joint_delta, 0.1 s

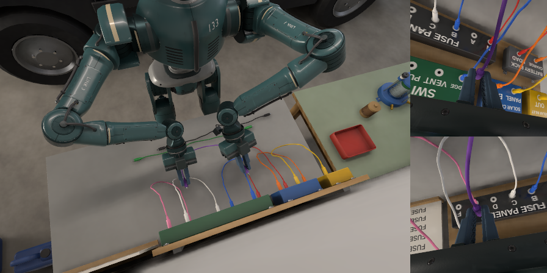R joints 91 37 -122 124 -155 73 -70, 471 -135 943, 71 -1 -71, 1 100 0, 11. L joints 111 14 -124 113 -125 75 -58, 503 70 1027, 69 16 -71, -23 97 0, 11. Torso joints 459. Base. Camera 639 -160 1760, -36 17 -92, 31 95 5

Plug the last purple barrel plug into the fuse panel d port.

R470474500398490429481490 L501504500501498495495489 B500500500
